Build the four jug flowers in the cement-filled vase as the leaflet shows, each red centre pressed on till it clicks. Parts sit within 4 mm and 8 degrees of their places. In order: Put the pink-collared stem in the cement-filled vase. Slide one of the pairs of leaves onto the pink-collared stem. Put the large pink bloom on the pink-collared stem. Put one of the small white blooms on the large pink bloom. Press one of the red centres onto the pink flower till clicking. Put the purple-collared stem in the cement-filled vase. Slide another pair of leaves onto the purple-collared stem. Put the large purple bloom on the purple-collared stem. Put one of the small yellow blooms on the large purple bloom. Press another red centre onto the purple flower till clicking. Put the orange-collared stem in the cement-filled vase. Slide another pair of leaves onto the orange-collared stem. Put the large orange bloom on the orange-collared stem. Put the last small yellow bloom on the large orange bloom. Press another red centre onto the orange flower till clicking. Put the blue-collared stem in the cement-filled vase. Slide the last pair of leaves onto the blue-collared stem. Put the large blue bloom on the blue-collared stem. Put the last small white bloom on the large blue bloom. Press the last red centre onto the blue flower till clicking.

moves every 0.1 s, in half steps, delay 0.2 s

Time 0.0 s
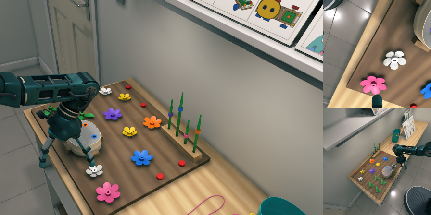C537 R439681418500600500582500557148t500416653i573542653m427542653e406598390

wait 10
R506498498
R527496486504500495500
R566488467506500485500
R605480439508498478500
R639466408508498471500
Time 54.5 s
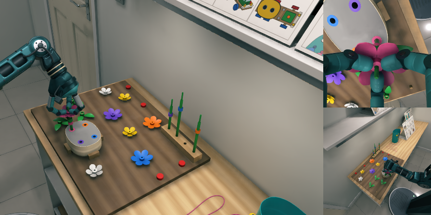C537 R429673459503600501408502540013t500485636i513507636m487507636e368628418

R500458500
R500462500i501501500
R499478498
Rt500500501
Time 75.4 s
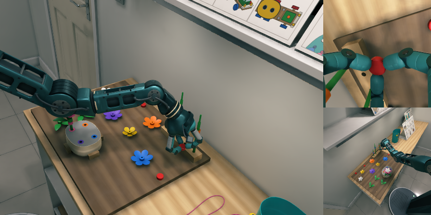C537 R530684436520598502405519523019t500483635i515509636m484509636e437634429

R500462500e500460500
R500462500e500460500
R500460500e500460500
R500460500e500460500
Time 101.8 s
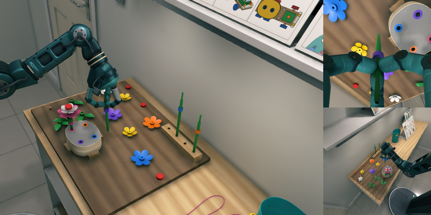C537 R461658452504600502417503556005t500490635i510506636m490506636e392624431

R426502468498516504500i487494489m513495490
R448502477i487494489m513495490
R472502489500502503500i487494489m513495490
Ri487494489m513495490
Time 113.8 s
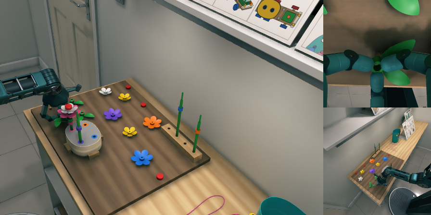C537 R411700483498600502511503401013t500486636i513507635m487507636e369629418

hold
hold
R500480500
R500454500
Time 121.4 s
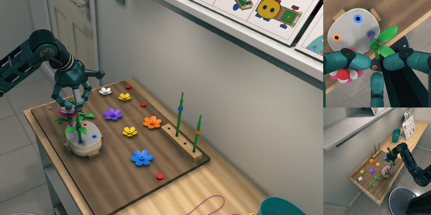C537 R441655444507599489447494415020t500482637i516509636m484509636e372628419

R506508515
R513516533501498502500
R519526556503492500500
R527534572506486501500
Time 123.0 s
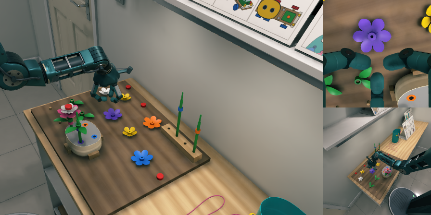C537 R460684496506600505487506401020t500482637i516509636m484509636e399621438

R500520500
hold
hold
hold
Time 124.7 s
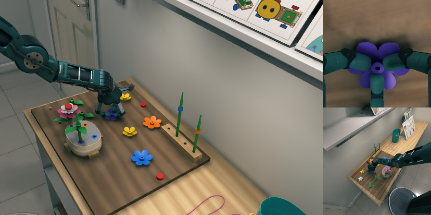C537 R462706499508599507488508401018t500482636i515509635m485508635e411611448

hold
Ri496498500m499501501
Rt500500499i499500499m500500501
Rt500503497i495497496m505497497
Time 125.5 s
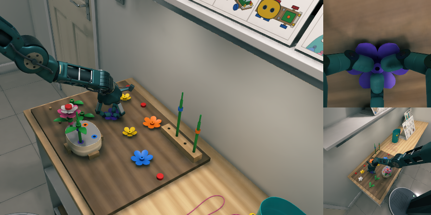C537 R462706499508599507488508401013t500486635i513507635m487508635e411611448

R496478498m511494493
R496466498501498502500
R496462495
R496472495498500501500
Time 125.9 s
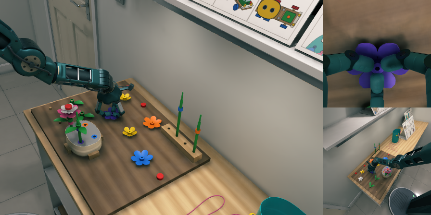C537 R462704499508599507488507401013t500486635i513507636m487508635e408614446

R499488498
hold
hold
hold
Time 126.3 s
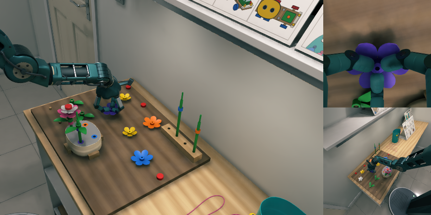C537 R461698498507600506489507401013t500486635i513507636m487508635e405617443

hold
R499478498
R498454494
R492430479500504500500
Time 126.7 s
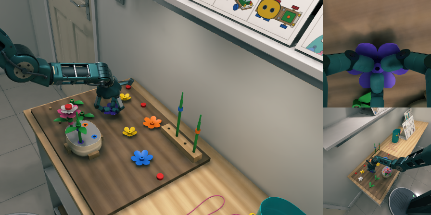C537 R461698499507600506489507401013t500486635i513507636m487508635e405617443

R484416462500510503500
R476420448500520503500
R473432438499530506500t500507496m512494492
R471446432499534506500
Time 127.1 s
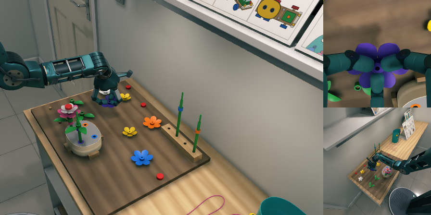C537 R459685494507600506485507401013t500486635i513507636m487508635e398621437

R471452432499536506500
R471458432498536507500
R471458432498536507500
R471458432496536505500
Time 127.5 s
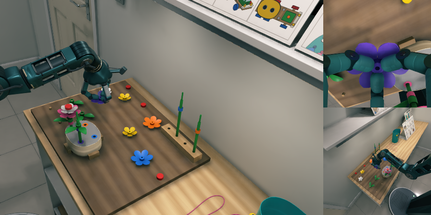C537 R453672480505600505462507408012t500486636i513507636m487508636e387626429

R471458432496536505500
R473458430496536505500
R471456429496534505500
R470454427496532505500
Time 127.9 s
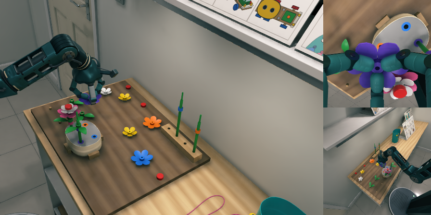C537 R447662466503600503439504421012t500486636i513507636m487508636e378628423

R470456427498528504500
R474466442497518502500
R483476460
R492488479498502501500i488495493m512494491
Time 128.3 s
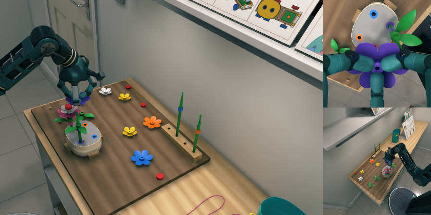C537 R440652450501600502422502437012t500486636i513507636m487508636e372628420

R500496493i488495493
Ri488495492
Ri488495492m512494491
R500502500i488495492m512494491
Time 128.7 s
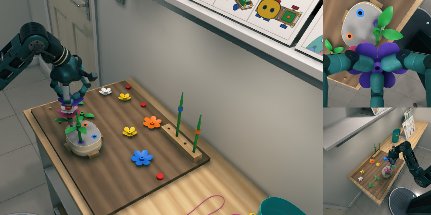C537 R438649444500600501420501440012t500486636i513507636m487508636e371628419

R506510498498500501500i488495492m512494491
R514518495i488495492m512494491
R517524492498500501500i488495492m512494491
R514526495497500500500i488495492m512494491
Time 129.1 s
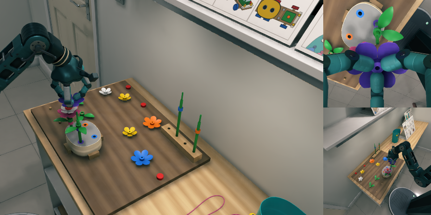C537 R438650444500600501420500440012t500486636i513507636m487508635e371628419

R509524498497500500500i488495492m512494491
R504518499i488495491m512494491
R502510499i488495491m512494491
Ri488495491m512494491
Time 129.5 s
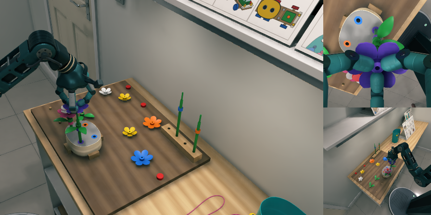C537 R441655443499600499420499440012t500486636i513507636m487508635e371628419

Ri488495491m512494491
Ri488495491m512494491
R500502500i488495491m512494491
R498504501i488495491m512494491
R497508500i488495491m512494491
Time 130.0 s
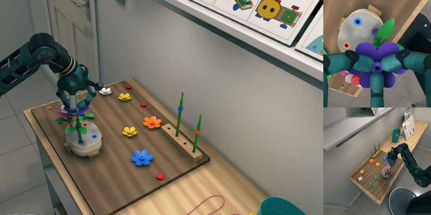C537 R442656443499600499420499440012t500486636i513507636m487508635e371628419

R500510500i488495491m512494491
R500512500i488495491m512494491
R500512500i488495491m512494491
R500510500i488495491m512494491
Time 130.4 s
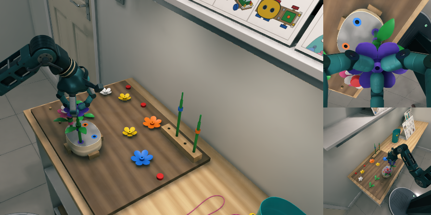C537 R441658443499600499420499440012t500486636i513507636m487508635e370628419

R500510500502500499500i488495491m512494491
R500510500i488495491m512494491
R500512500i488495491m512494491
R500510500i488495491m512494491
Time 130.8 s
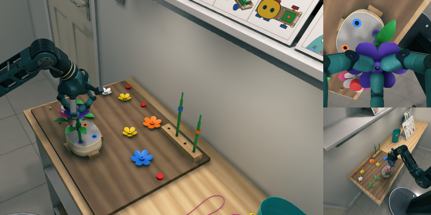C537 R441661443500600500420499440012t500486636i513507636m487508635e369629418

R500510500i488495491m512494491
R500510500i488495491m512494491
R500512500i488495491m512494491
R500510500i488495491m512494491
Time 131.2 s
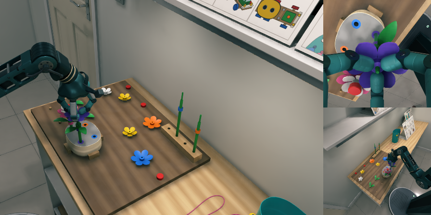C537 R441663443500600500420500440012t500486636i513507636m487508635e368628418

R498510501i488495491m512494491
R498510501i488495491m512494491
R500508500i488495491m512494491
Ri488495491m512494491
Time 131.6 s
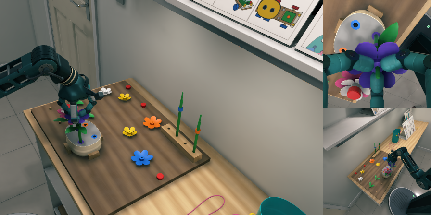C537 R441665443500600500420500440012t500486636i513507636m487508635e367628418

R500502500i488495491m512494491
Ri488495491m512494491
Rt500505497i491496494m509496494
R500500500t500502499i497499498m503498498
R500498500t500499500i501500500m499500500
R500496500t500498500
R500494500t500498500i502501500m498501500
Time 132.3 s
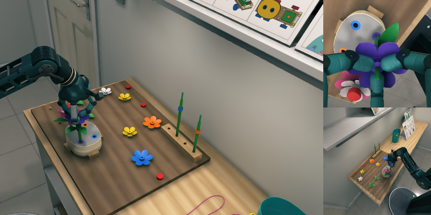C537 R441666443500600500420500440013t500486636i513507636m487508635e367628418

R500478500t500498500
R499462498t500498500i502501500
R499456498t500498500
R502462499m500500501
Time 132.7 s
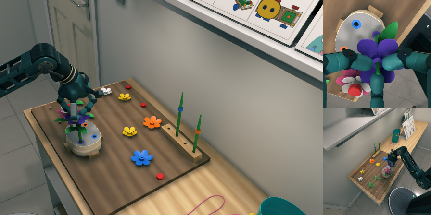C537 R441662443500600500420500440017t500484636i515508636m485509636e367629418

R502478499
R500492500m500500501
hold
hold
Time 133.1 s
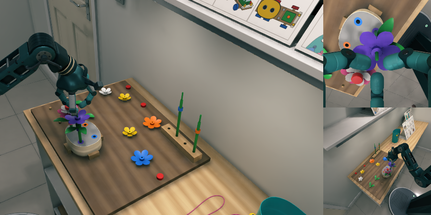C537 R441656443500600500420500440019t500482636i515509636m485509636e370628419

R512490509
R524484519500498500500
R545506533500490500500
R562534546498480501500
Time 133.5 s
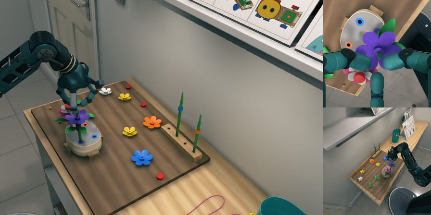C537 R443654444500600500420500440019t500482636i515509636m485509637e372628419

R566546551500472500500
R563548547502468499500
R559550545502466499500
R559552545502466499500
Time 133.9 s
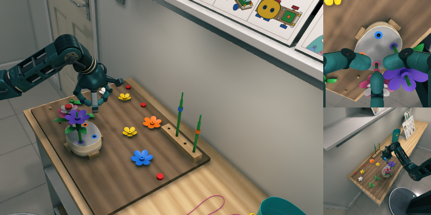C537 R455661454499600499431499428019t500482636i515509636m485509637e383627423

R562552546502464499500
R562550546502466499500
R562550546502468499500
R558550544502472499500
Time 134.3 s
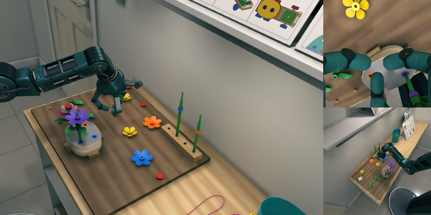C537 R468672464499600499451498413019t500482636i515509636m485509637e396623427

R547540535502482499500
R532526523
R516512511
hold
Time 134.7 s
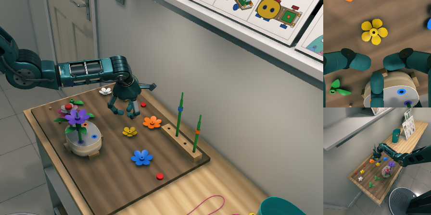C537 R480682472498600499466498406019t500482636i515509636m485509637e412615434

R500500500502498499500
hold
hold
hold
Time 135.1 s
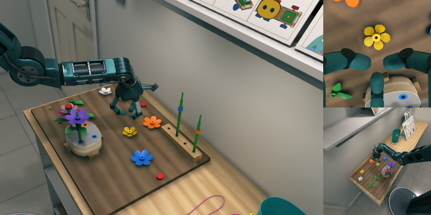C537 R481682473499600499467499406019t500482636i515509636m485509637e414614435

hold
R499504498
R499518498e497520500
R500534500e497538500
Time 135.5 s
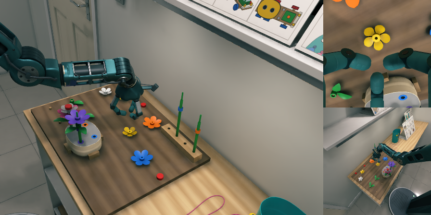C537 R481683473499600500467499406019t500482636i515509636m485509637e414614435

R500540500e497544500
R501532502e498534501
R501518502e498518501
hold
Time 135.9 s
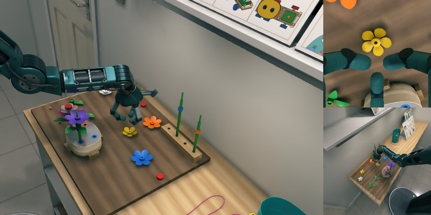C537 R481690473499600500467499406019t500482636i515509636m485509637e414620434

hold
hold
hold
R500522503500498500500
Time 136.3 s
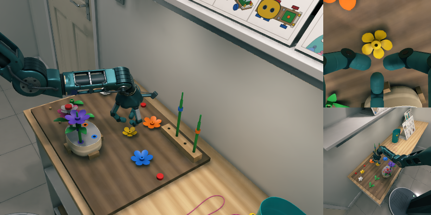C537 R481691473499600500467499406019t500482636i515509636m485509637e414622435

R501544504500496497500
R501554504502496499500
R502556503
R501546502500498500500
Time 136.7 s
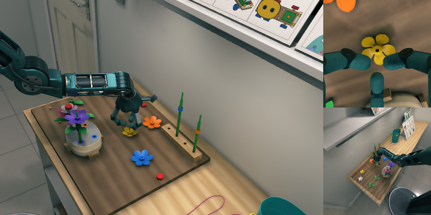C537 R481697473500600500469500405019t500482636i515509636m485509637e415621435

R500532500
R500516500
hold
Rm498501501
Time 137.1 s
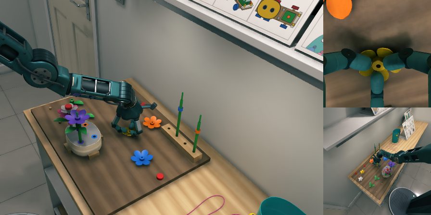C537 R481705474500600500470500405018t500483635i515509636m485508636e421616437

Rt500498502
Rt500501501m501499501
Rt500504501m503498501
hold
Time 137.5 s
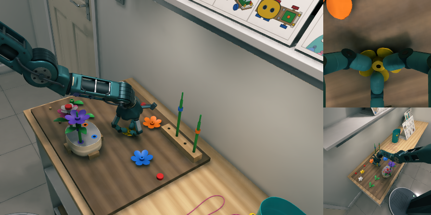C537 R481705474500600500470500405018t500483635i515509636m486508635e422616437

Rt500504501m503498501
Rt500503501m499501501
Rt500501499i496498498m503498498
R498506497t500501498m504498497
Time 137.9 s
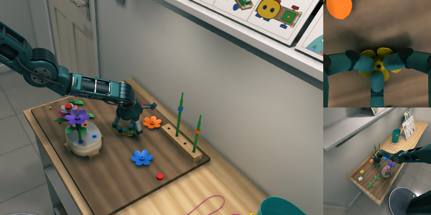C537 R481705474500600500470500405013t500487636i516509636m488507636e422616437

R498492497
R499474498
R500462500i496498498m504498497
R497464500t500502499i495497498m505497497
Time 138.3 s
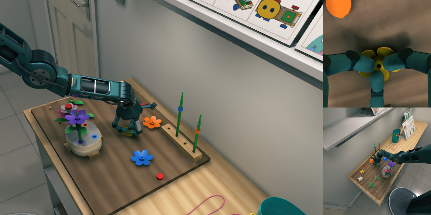C537 R481704474500600500470500405013t500487635i515509636m488507636e421617437

R497480500t500503498i495497497m506497496
R500492500i494497496m506496496
R500500500498500501500t500504497i493496495m507496495
Rm508495494
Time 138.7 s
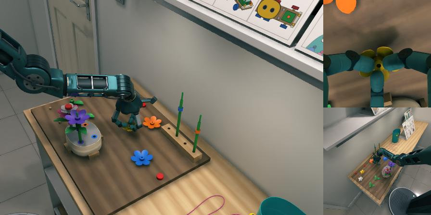C537 R481698474500600500470500405012t500487635i515509636m488507636e417620436

hold
R500498500
R500488500e500490500
R500474500e500474500
